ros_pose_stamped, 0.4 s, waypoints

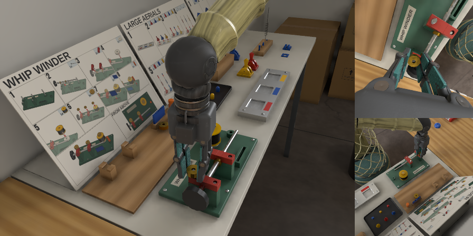R 741 210 102, 0 0 -100, -100 -7 0, 27. Camera 557 653 537, 36 -75 -55, -91 -40 -5
pose: {position: {x: 0.7411, y: 0.2096, z: 0.1021}, orientation: {x: -0.733, y: 0.681, z: 0.000, w: 0.003}}
gripper: {position: 0.0271}

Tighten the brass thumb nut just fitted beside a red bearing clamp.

pose: {position: {x: 0.7412, y: 0.2098, z: 0.1028}, orientation: {x: -0.724, y: 0.690, z: -0.001, w: 0.003}}
gripper: {position: 0.0373}
